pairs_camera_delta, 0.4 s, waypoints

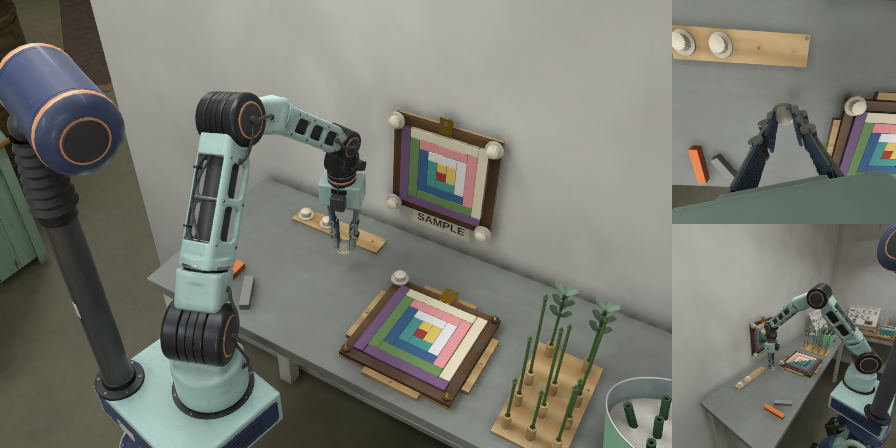R 21 37 1666, 4 75 66, 97 13 -21, 25. Base. Camera 1205, -3 -76 -65

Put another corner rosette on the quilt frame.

position x=-8 y=+60 z=-68 rotation rx=-2.2 ry=-35.8 rz=-31.0 grip=-8 | base forward=+0 left=+1 turn_left=+0.0
